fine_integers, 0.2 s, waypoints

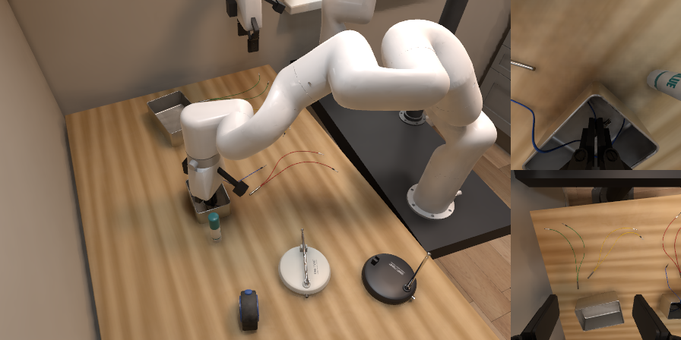R 425 -184 248, 0 0 -100, 0 100 0, 89. L 647 183 42, 0 0 -100, 69 72 0, 3. Camera 722 800 817, -21 -64 -74, -95 31 0
42463,-18407,24835,10,31416,-1,8900,64666,18350,4186,11722,29114,8,264

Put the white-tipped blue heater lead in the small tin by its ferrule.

42462,-18411,24836,11,31416,0,8900,64636,18252,4186,11721,29117,3,1764
